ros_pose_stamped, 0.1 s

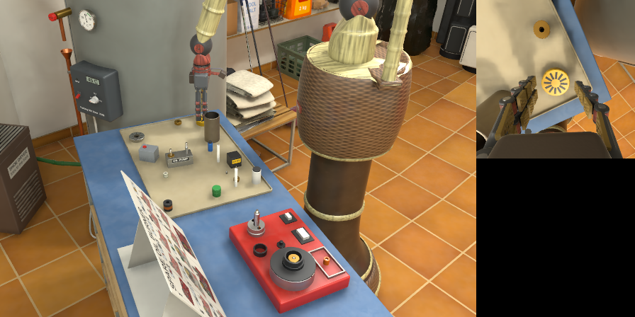R 543 -159 56, 0 0 -100, -19 -98 0, 68. Base. Camera 685 1513 997, -14 -81 -57, -99 15 2
pose: {position: {x: 0.5435, y: -0.1590, z: 0.0565}, orientation: {x: 0.995, y: -0.096, z: 0.000, w: 0.001}}
gripper: {position: 0.0677}
base: {forward: 0.0000, left: 0.0000, turn_left: 0.000}

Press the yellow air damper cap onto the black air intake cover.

pose: {position: {x: 0.5443, y: -0.1592, z: 0.0402}, orientation: {x: 0.995, y: -0.096, z: 0.000, w: 0.002}}
